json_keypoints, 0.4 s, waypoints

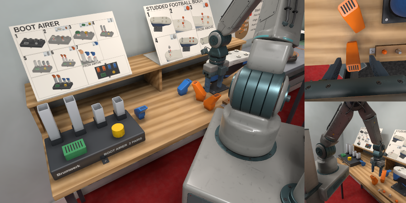R 228 -346 122, 0 1 -100, -51 -86 -1, 66. Base. Camera 80 495 603, 41 -72 -56, -88 -46 -5
{"arm": {"points": [228.8, -347.1, 241.8, 250.4, -309.0, 122.0, 206.1, -383.1, 121.5]}, "base": [0.0, 0.0, 0.000]}

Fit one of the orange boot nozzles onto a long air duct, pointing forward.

{"arm": {"points": [231.2, -342.8, 239.8, 253.0, -305.3, 119.8, 208.8, -379.5, 119.7]}, "base": [-0.1, 0.0, -0.001]}
